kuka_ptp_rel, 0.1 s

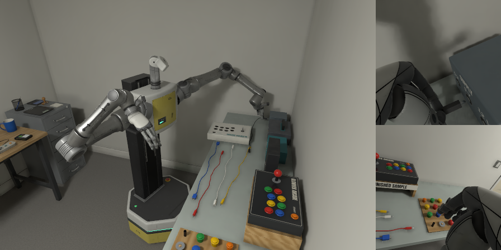R joints 4 84 49 131 -92 101 -121, 381 -380 334, 18 18 -97, 94 -33 12, 104, tips 9 -10 133, 25 112 135, 7 113 135, -11 113 131. L joints 84 92 -119 75 -109 57 -53, 517 756 33, 26 9 -96, 31 -95 -1, 0, tips 18 -42 122, 19 -59 124, 7 -48 71, -11 -46 63. Torso joints 641. Base. Camera 1080 -1024 904, -53 71 -47, 80 60 -1

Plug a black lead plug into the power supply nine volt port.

L: PTP_REL {A1 -0.08, A2 0.01, A3 0.03, A4 0.01, A5 -0.25, A6 -0.37, A7 0.21}
